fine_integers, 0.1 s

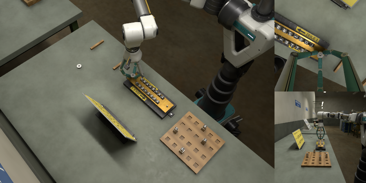R 490 -225 56, 0 0 -100, 16 -99 0, 20, tips 0 -16 199, 14 8 199, -15 8 199. Base. Camera 878 383 1090, -29 -43 -85, -83 56 0
49000,-22507,5596,31304,2579,-22,1986,0,-1576,19881,1381,846,19865,-1497,811,19860,0,0,0

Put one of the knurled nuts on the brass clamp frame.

49008,-22512,5462,31371,1838,-47,527,0,-666,19648,14,264,19385,-209,-13,19396,-2,11,-1
